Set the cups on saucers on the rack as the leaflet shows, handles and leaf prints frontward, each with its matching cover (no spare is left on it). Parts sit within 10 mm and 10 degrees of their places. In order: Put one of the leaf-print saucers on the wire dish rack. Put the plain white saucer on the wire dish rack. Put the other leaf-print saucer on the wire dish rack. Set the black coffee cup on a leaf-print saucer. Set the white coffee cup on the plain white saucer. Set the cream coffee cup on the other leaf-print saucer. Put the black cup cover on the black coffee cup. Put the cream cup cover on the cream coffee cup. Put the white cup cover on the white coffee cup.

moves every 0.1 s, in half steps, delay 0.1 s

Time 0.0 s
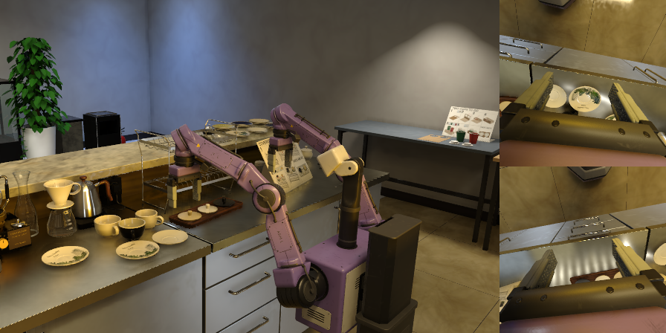C515 R533623717500600500433500426094e596613685 L448630630500600500433500426094e517614600

hold
R500498500 L500498500
R500492500e500492500 L500492500e500492500
R500484500e500484500 L500484500e500484500
R500474500e500472500 L500472500e502472501
R500462500e500462500 L500462500e502462501
R500452500e500452500 L500452500e502452501
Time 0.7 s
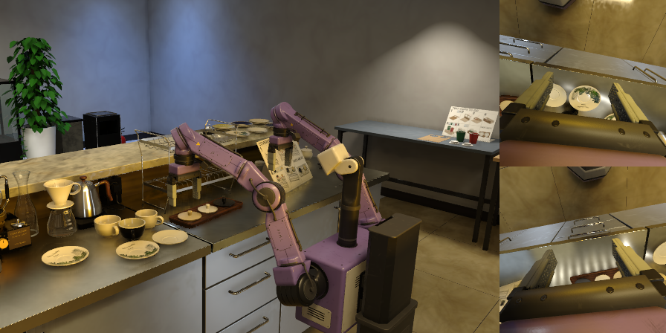C515 R533621717500600500433500426094e596611685 L448629630500600500433500426094e517612600

R500444500e497446501 L500444500e498446499
R500434500e495444496 L500436500e495444496
R500426500e494440492 L500426500e489442494
R500426500e496438492 L500428500e491440495
R500430500e497438495 L500430500e495438496
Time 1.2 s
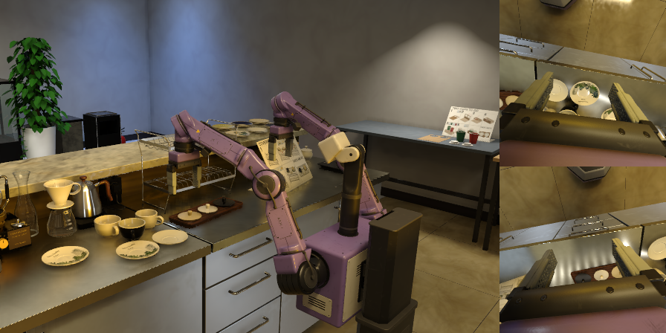C515 R533610717500600500433500426094e595601684 L448617630500600500433500426094e516602600

R500434500e500438500 L501436498e500438500
R500434500e500438500 L500436500e500438500
R500434500e502438501 L502436501e500438500
R500434500e500438500 L500436500e500438500
R500436500e500438500 L500436500e500438500
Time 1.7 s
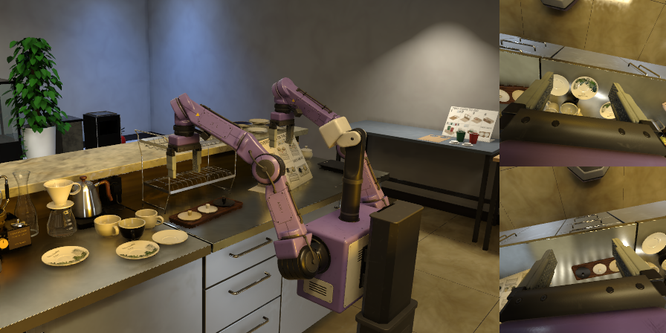C515 R533598717499600501433500426094e595588684 L448605630500600500433500426094e515590600

R500436500e500438500 L500436500e500438500
R500434500e500438500 L500436500e500438500
R499434502e500438500 L500436500e501438498
R500434500e500438500 L500436500e499438497
R500434500e500438500 L500436500e499438497
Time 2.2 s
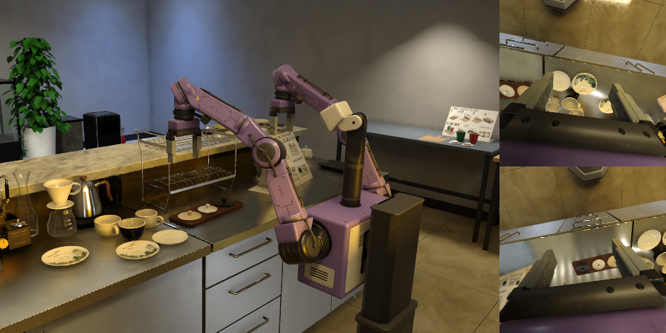C515 R533584717499600501433500426094e595576684 L448592630500600500433500426094e515577600

R500434500e500438500 L500434500e500438500
R500434500e500438500 L500436500e500438500
R500434500e500438500 L502436501e500438500
R500434500e501438503 L502438501e502438501
R500436500e501438503 L502438501e502438501
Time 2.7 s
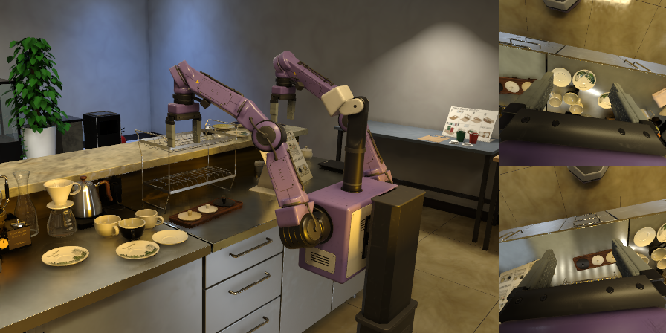C515 R533573717499600501433500426094e595563683 L448580630500600500433500426094e515565600

R500436500e499438502 L501436498e500438500
R499434502e500438500 L501434498e498438499
R497434501e500438500 L500436500e500438500
R498434499e500438500 L500436500e498438499
R500434500e500438500 L500436500e500438500
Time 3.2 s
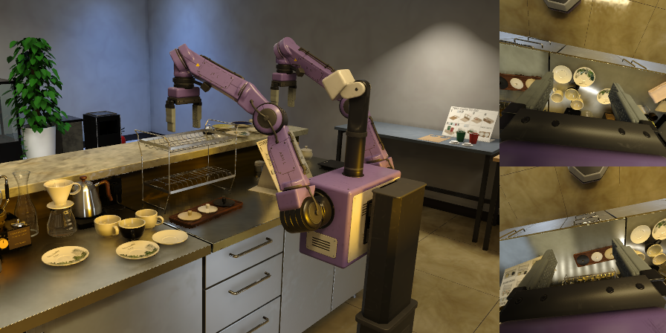C515 R533559717499600501433500426094e595551684 L448567630500600500433500426094e515552600

R500434500e502438501 L500436500e500438500
R500434500e502438501 L500436500e500438500
R500438500e501438503 L500440500e504438501
R500446500e504438508 L500446500e509436505
R500454500e506444506 L500454500e511442506
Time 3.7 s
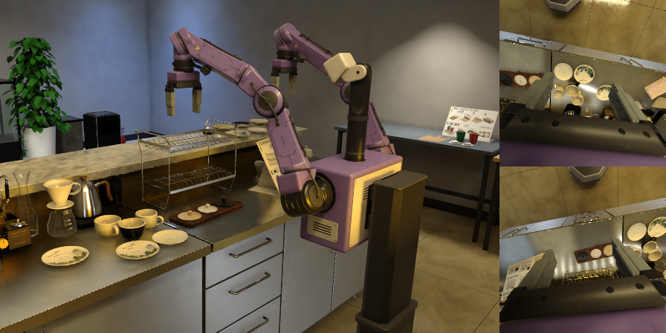C515 R533547717499600501433500426094e595538684 L448554630500600500433500426094e515539600

R500464500e507456504 L500464500e509456505
R500474500e504470501 L502476501e504470501
R500486500
hold
hold
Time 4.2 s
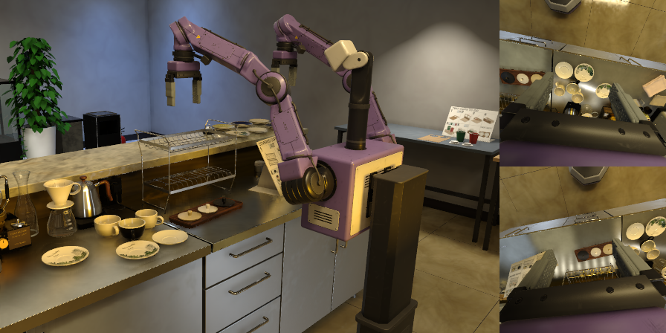C515 R533540717500600500433500426094e596530685 L448548630500600500433500426094e517531600

L500498500
hold
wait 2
R502502501501502498500
R505516510502508492500
R514540528504518482500
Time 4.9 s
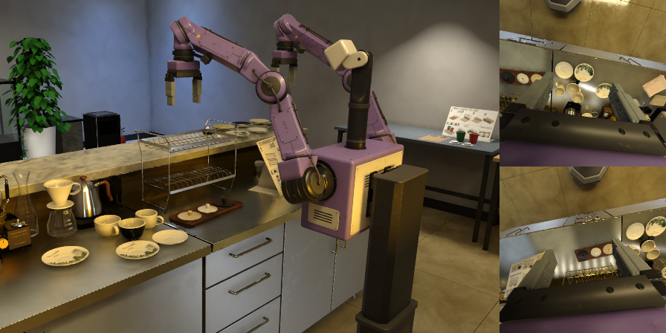C515 R533540717500600500432500426094e596530685 L448547630500600500433500426094e517531600

R530572551506532468500e487504496
R552600573508548454500e479508493
R582622591511562440500e472510489
R620628599514574431500e470510488
R658622598517584428500e467510485
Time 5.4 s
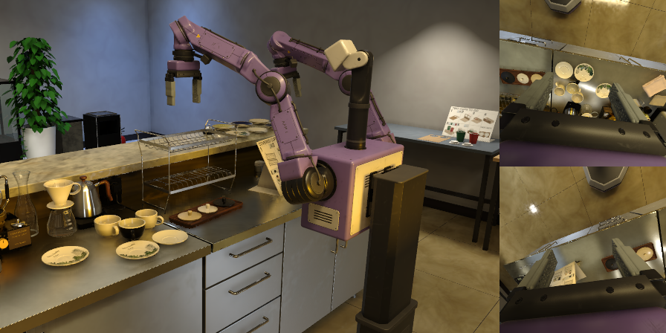C515 R540554727522598501420519443094e593531684 L448547630500600500433500426094e517531600

R689606585519588426500e468512481
R710582565520588429500e469512480
R714556539519584433500e471512480
R701534513519576441500e474510481
R673516496516564450500e478510483
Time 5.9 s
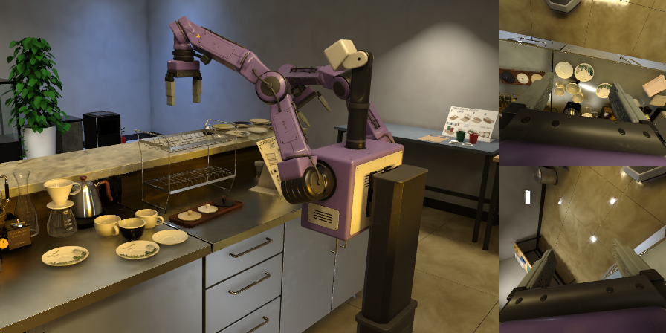C515 R578575743564575483424565501094e587533681 L448547630500600500433500426094e517531600

R635506486512550462500e483508486
R591500485508534475500e487506489
R552498489
hold
hold
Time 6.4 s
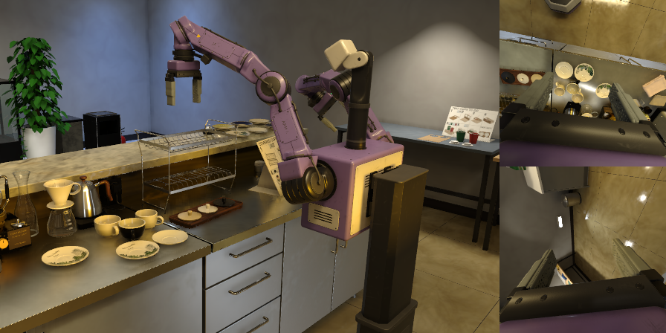C515 R600576741572562468442578524094e584534679 L448547630500600500433500426094e517531600

hold
hold
Re506498502
Re518490508
Re532484512
hold
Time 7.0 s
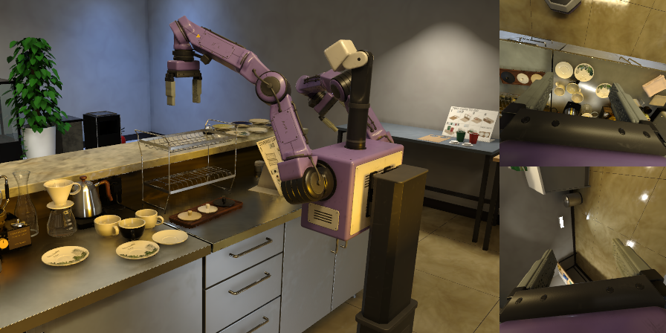C515 R601576741572561468444579524094e585534679 L448547630500600500433500426094e517531600

hold
Re511496506
hold
hold
hold
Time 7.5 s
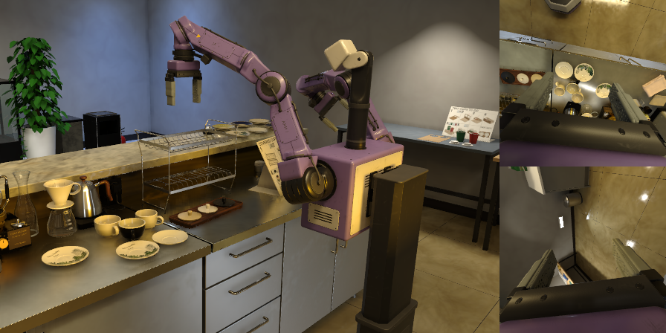C515 R601576741572562468444579525094e589532680 L448547630500600500433500426094e517531600

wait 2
B501500503
B504500509
B507500517
B510500524
R494500500 L494502498 B513500531
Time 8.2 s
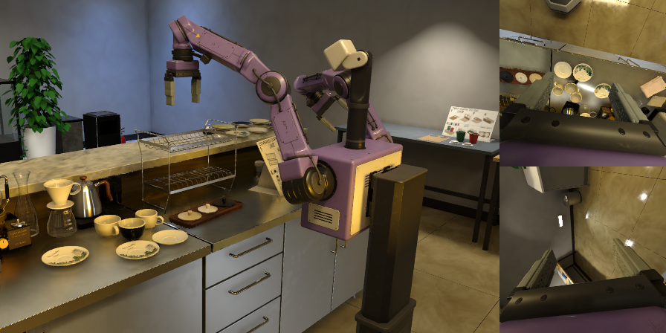C515 R598576742572562469443579524094e586532681 L448547628500600500434500425094e516531599

B516501538
B518501544
B520501549
L499500497 B523501554
R498500499 B525501560
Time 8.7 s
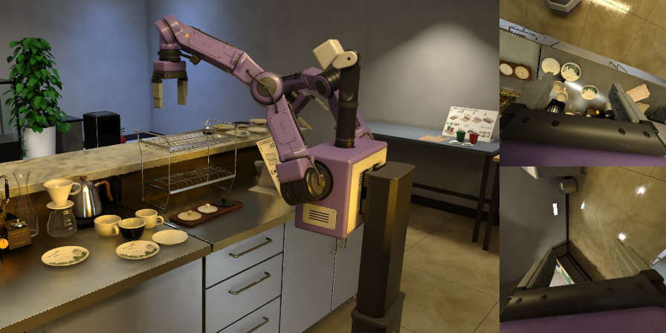C515 R571576746576562480440579515094e570532684 L439547612500600500446500416094e512531594

B527502565
B529502570
R497498497 B531502573
L499502496 B532502576
B534503581
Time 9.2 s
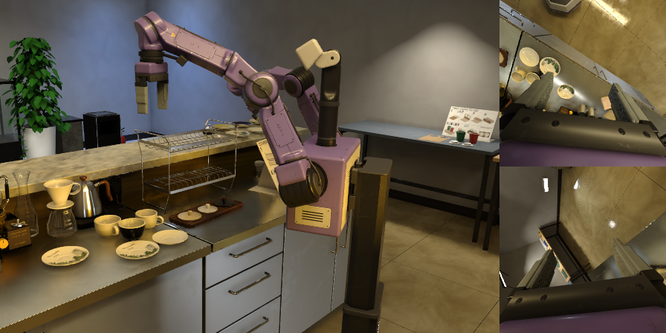C515 R527576746579562499438579500094e540532685 L431547583500600500468500405094e506531583

B535503584
R499500497 B536503584
B536503585
B536503587
B536503587
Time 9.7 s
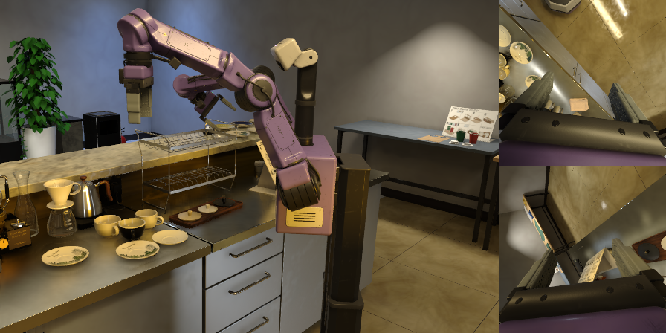C515 R479576732576562520441579483094e505532676 L431547549500600500495500400094e503531568

L503498497 B537503587
B537503587
B536503586
B534503583
R503498499 B534503580
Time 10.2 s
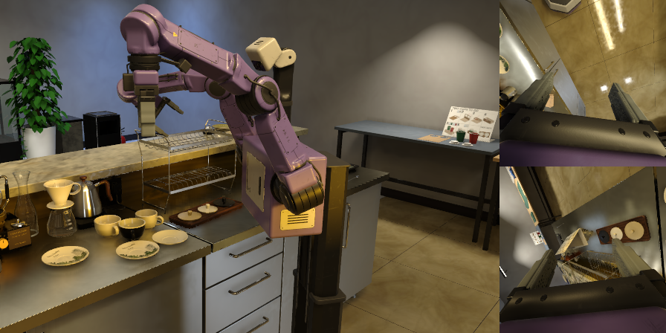C515 R426577696564562545450579464094e472532655 L444547508500600500529500404094e505531552

B533503577
B531503574
B529503570
B528503565
L501500503 B526502559
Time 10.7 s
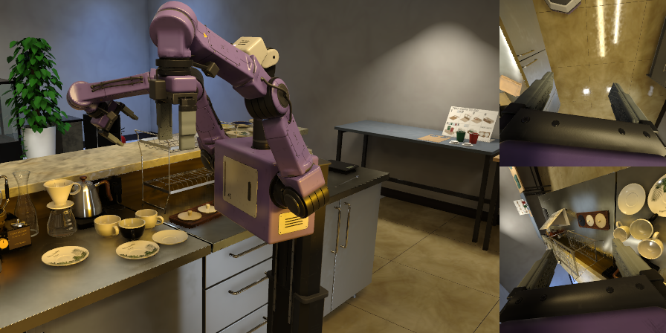C515 R397576659550562561461579452094e451532629 L463547482500600500553500415094e511531539

B523502554
R503500505 B521502549
B519502545
L501498503 B516502538
B513502532
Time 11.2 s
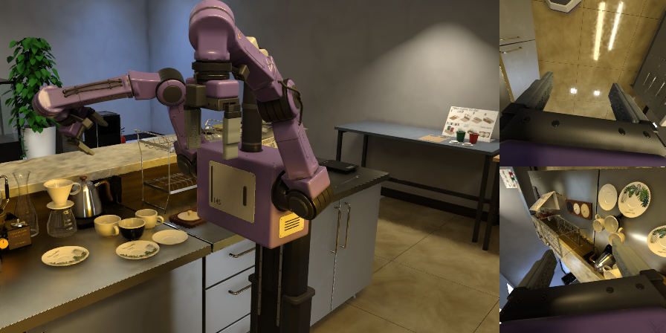C515 R381576625537562570472579445094e440532607 L482547465500600500569500428094e516531531

B510501525
B507501519
L499498504 B504501513
R500500506 L497498503
B491501503
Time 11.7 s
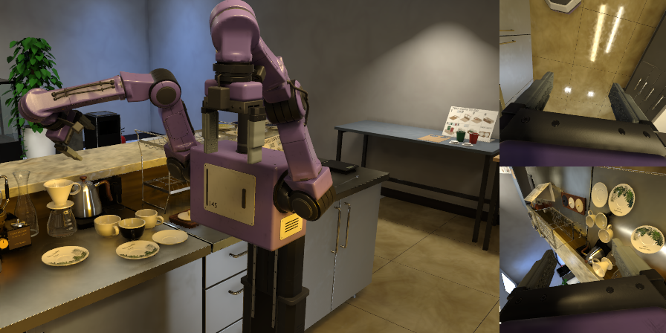C515 R376576608530561573477579443094e437532598 L491547459500600500576500435094e519531528

B476501502
B460501507
B450500512
L518492516 B447500511
B452499510
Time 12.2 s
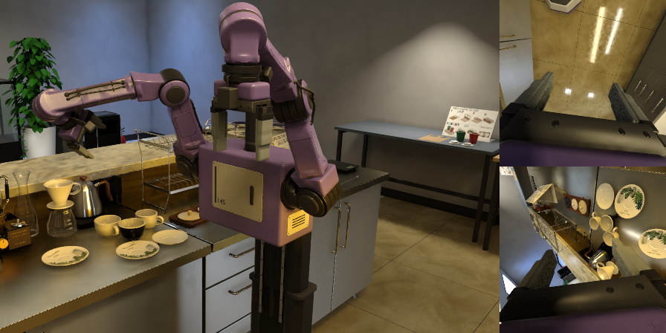C515 R384577619531561573477579443094e446532610 L498548469501600500575500434094e528531539

B464499509
B481499507
hold
hold
R494502492502502501500
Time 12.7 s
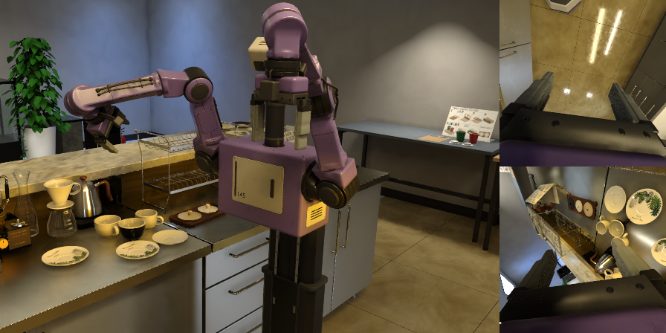C515 R397576631529562573477578442094e457532620 L513547483499600499577500436094e539531551

hold
hold
hold
hold
hold
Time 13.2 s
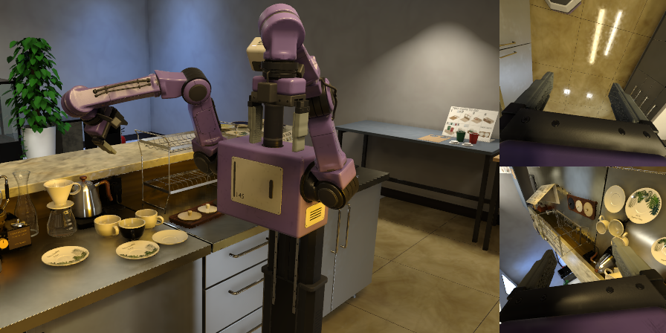C515 R396576630530562573477579443094e456532620 L512547482500600500576500436094e539531551

hold
hold
hold
hold
hold
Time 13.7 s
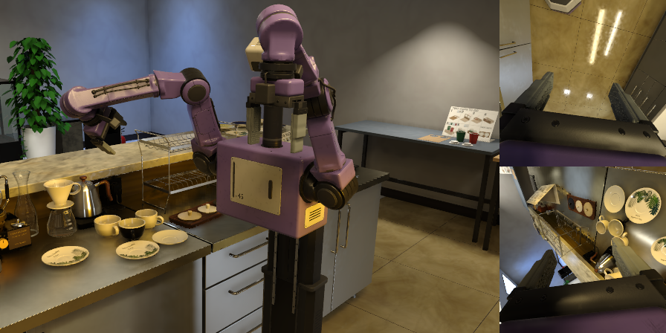C515 R395576629530561573477579443094e456532620 L512547481500600500576500435094e539531551

R498514499 B500500500
R498530499500500500490
R499560504503500499500
R499588508503500499491
R499614510504502499500e460506506
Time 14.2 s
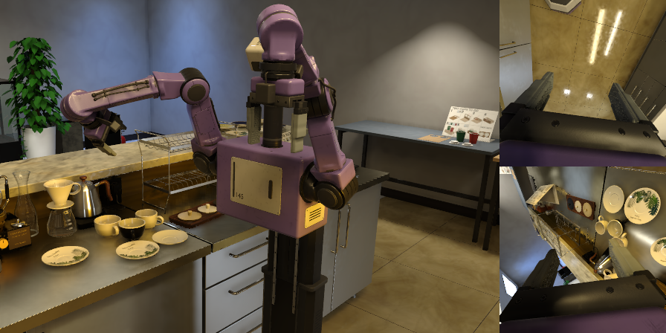C515 R395580630530561573477579443084e456532620 L512547481500600500576500435094e539531551

R497630510503502499491
R498636508503502499500
R498638508503500499491
R498638508503500499500e440532483
R499638510503500499492e435540481
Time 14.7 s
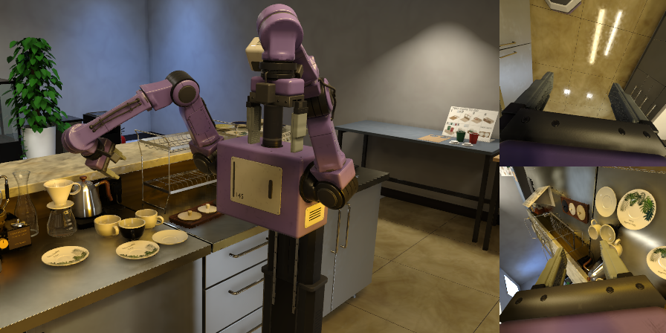C515 R395604631532559574477581446057e447535619 L511547481500600500576500435094e539531551

R499638510503502499500e433546479
R499640510503502499491e433554474
R497640510503500499500e434562471
R497640510503500499491e436570469
R497640510503500499500e438578470
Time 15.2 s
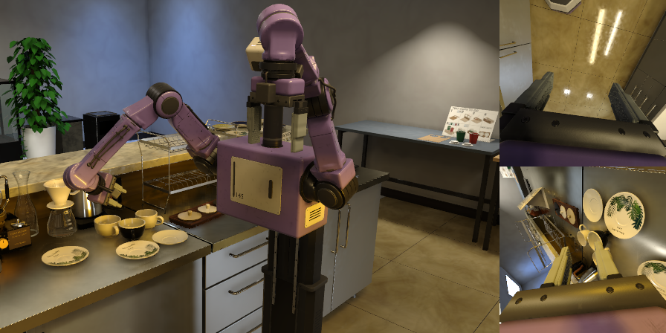C515 R394631633533556576478583449040e434544615 L512547481500600500576500435094e539531551

R499638510503502499491e440586471
R499638510e443592474
R499638510502500501496e447598475
R497632510502500501500
R498622508502500501500
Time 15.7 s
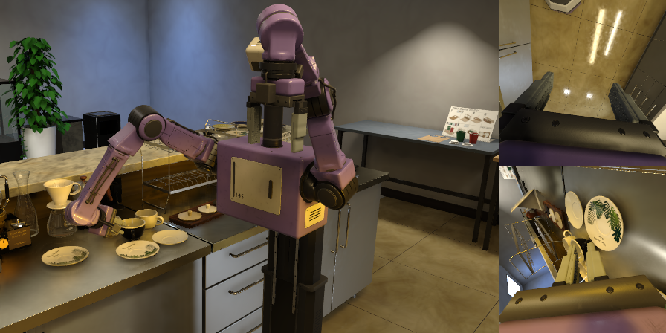C515 R394659635535554577478584451018e422562609 L512547481500600500576500435094e539531551

R498598506
R501572504
R501542503
hold
hold
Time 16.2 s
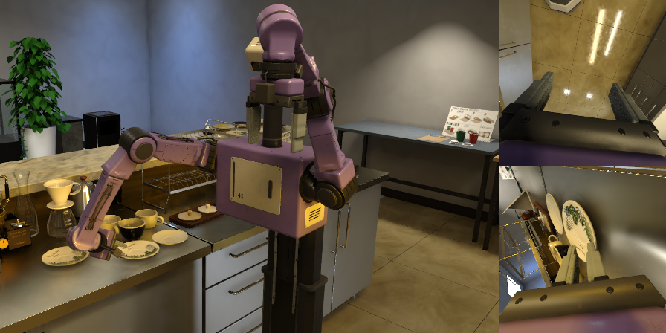C515 R393677636535553577478585452018e416577606 L511547481500600500576500435094e539531551

hold
hold
R500506500504500499500
R500514500509500497500
R501526503517500493500
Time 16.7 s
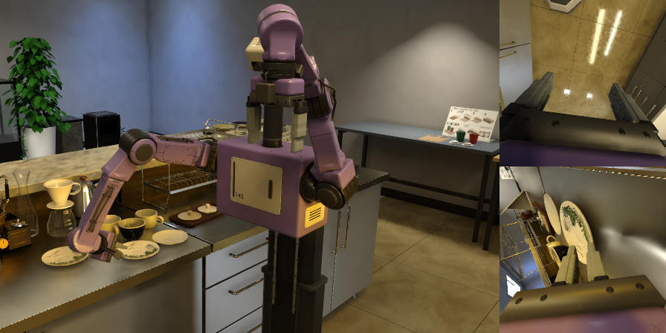C515 R393678636535552578478585453018e416577606 L512547481500600500576500435094e539531551

R503536505523498488500
R505536512523498488500
R507530519519498491500
R512518529512500495500
R514510534
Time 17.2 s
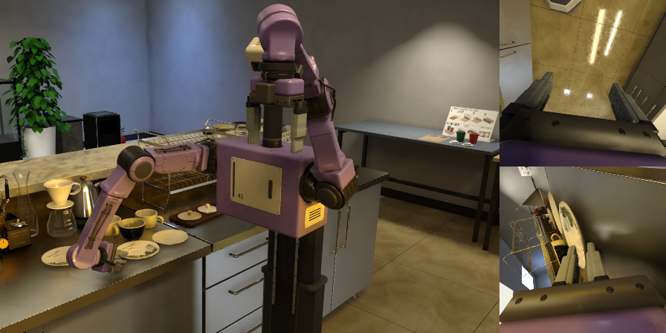C515 R394685638537539584484592464018e415590604 L511547481500600500576500435094e539531551

R515504532503500499500
R511502525
hold
hold
hold
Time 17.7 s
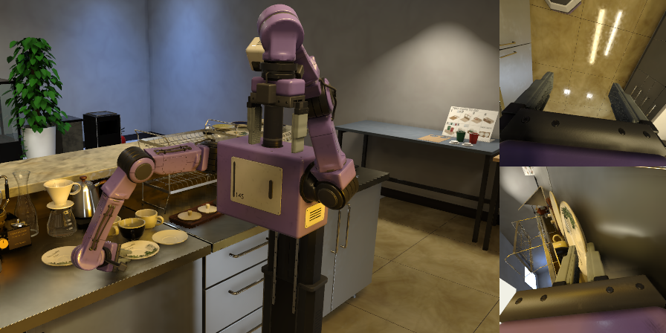C515 R396685642538537585485593466017e415591604 L512548481500600500576500435094e539531551

R501500504500500500483
hold
hold
hold
R500498500
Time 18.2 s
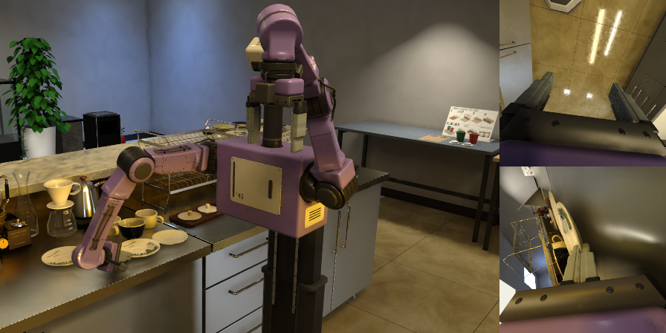C515 R396685643538538584485593465003e415591604 L511547481500600500576500435094e539531551

hold
hold
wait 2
R497496495
R495490488
R492474479500500500500
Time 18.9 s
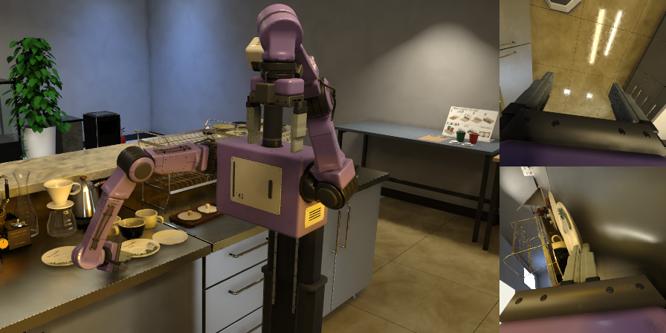C515 R396685643538538584484592465003e415591604 L511547481500600500576500435094e539531551

R489454474497500501500
R490420478495500503500e511426504
R492394491494500505500e515398513
R495378515492500504500
R498376539
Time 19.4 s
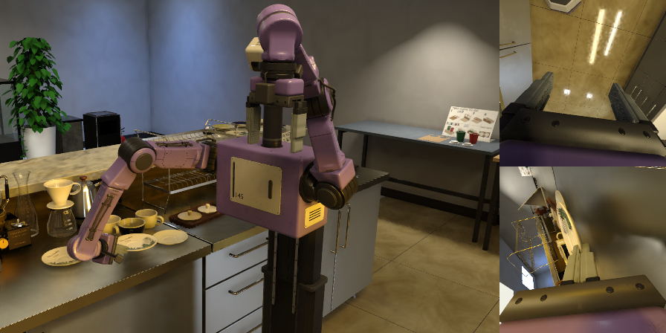C515 R394675639537541583483591463003e416581604 L511547481500600500576500435094e539531551

R498382565496502501500
R498388585
R499392596
R500394601e523412560
R501394603500502500500
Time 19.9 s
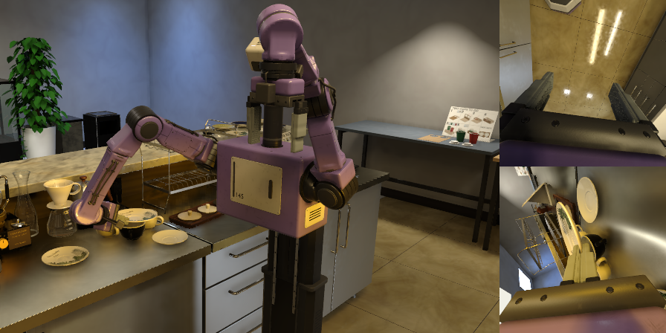C515 R393653651537545581481589459003e421559612 L511547481500600500576500435094e539531551

R501394603
R501394603
R499394602501502498500
R499394602e539440561
R498394604e541444563
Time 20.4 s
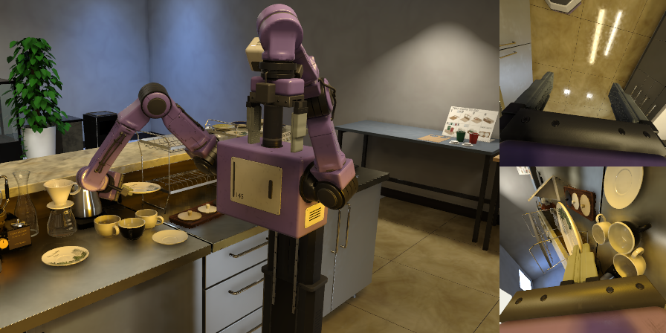C515 R393634669537546581481589458003e427543624 L512547481500600500576500435094e539531551

R498394604502502501500e543448564
R500394605502502501500e542458545
R500396605500504500500e539474515
R500400607e531488487
R497408608e518496483
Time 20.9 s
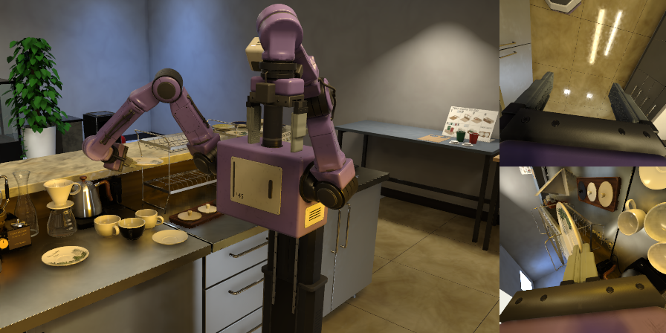C515 R393612691538547580480588458003e436533635 L511547481500600500576500435094e539531551

R496414612e504502487
R497424616502500501500e490506497
R497434621e482506511
R497444627502500501500e473504531
R496454631502500501500e463510537
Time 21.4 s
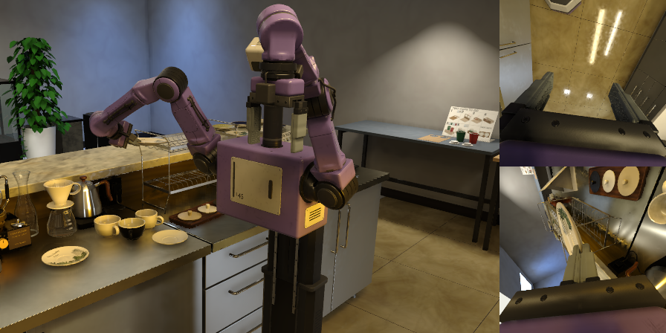C515 R393597713540548578480588457003e437533634 L511547481500600500576500435094e539531551

R495464635e458512552
R496474637502502501500e451518556
R495480641e446524565
R496488646e447528574
R495490647502500501500e444536577
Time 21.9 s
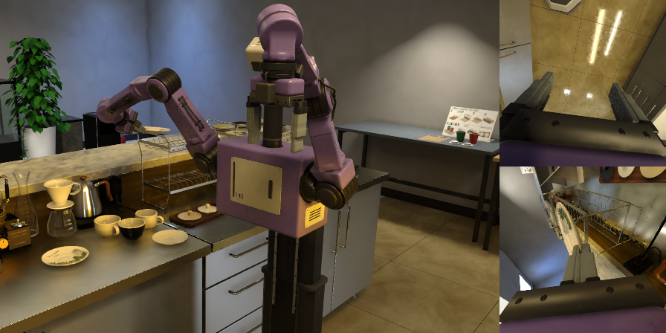C515 R392591739540549577478587456003e429535645 L511547481500600500576500435094e539531551

R497492648e448540584
R497492648502500501500e446548586
R496494646e449556589
R495494635503500499500e454560586
R496494618e463558578
